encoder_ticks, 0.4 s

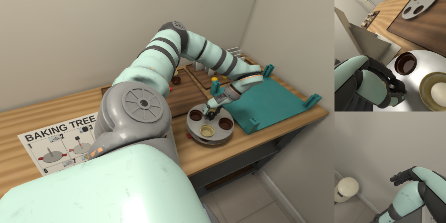R joints 5 90 26 92 -121 99 153, 402 -541 383, 0 0 -100, 100 0 0, 81, tips 13 -10 103, 18 89 104, 3 90 105. L joints 67 73 -87 91 -115 122 -19, 353 392 108, -1 -1 -100, 99 -12 -1, 26, tips 13 -19 104, 17 -57 105, 3 -57 106. Torso joints 363. Base. Head 67 48. Camera 36 72 612, 24 61 -75, 92 -39 -3
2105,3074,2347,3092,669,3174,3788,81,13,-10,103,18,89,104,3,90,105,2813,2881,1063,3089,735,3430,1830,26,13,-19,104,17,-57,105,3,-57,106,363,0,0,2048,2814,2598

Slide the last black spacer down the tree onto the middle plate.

2104,3074,2348,3092,669,3174,3787,81,13,-10,103,18,89,104,3,90,105,2789,2861,1064,3069,734,3403,1839,11,13,-21,104,17,-56,105,3,-56,106,363,0,0,2048,2814,2598
